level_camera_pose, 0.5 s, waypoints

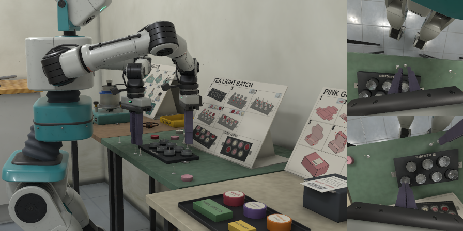R 52 376 1605, 0 100 -1, -17 1 99, 1. L -139 397 1683, 0 100 0, -64 0 77, 17. Base. Camera 1242, 0 18 98, 100 1 0
R513594651500600499483501599001 L465599671500600500436500577017 B500500500

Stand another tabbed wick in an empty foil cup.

R513598651500600500483500599000 L465600671
